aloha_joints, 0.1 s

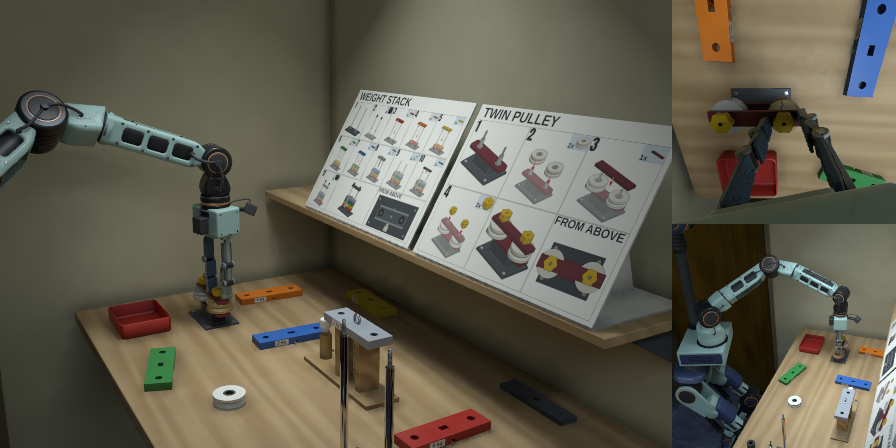R joints -27 59 -51 71 45 70 160, 643 9 93, 0 1 -100, -7 -100 -1, 44. Torso joints 308. Camera -325 -1220 628, 72 65 -25, 67 -74 0
[-0.478, 1.023, -0.884, 1.246, 0.787, 1.217, 2.787, 0.32, 0.308]

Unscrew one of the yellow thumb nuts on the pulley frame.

[-0.478, 1.023, -0.884, 1.246, 0.787, 1.218, 2.787, 0.11, 0.308]
